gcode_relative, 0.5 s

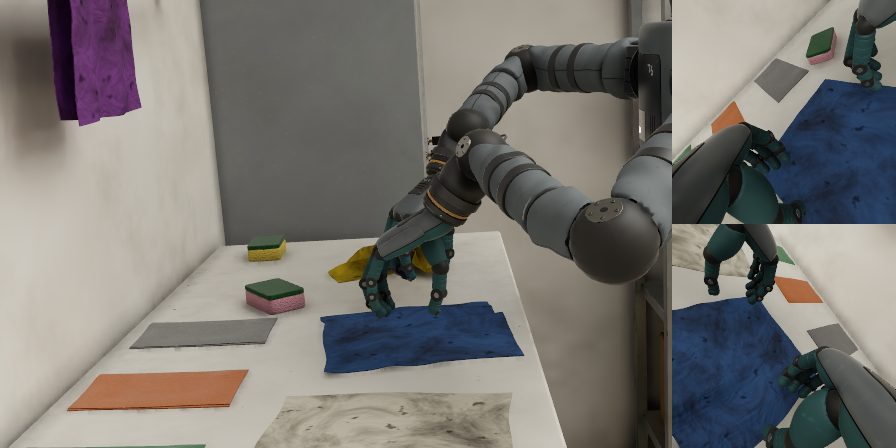R 419 -97 71, -2 4 -100, 82 57 1, 46, tips 15 16 124, 21 77 126, 4 77 125, -13 78 122, -28 80 109. L 436 87 70, 0 -4 -100, -97 25 -1, 45, tips 15 -17 124, 21 -77 125, 4 -77 125, -13 -78 122, -27 -80 109. Camera 380 1201 401, 13 -97 -19, -99 -11 -8

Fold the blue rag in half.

T1 G91 G1 X25.9 Y1.5 Z-10.6 A0.5 B0.1 C-23.3 S46.2
T2 G91 G1 X-16.8 Y23.0 Z-10.4 A-1.4 B0.2 C22.0 S45.7
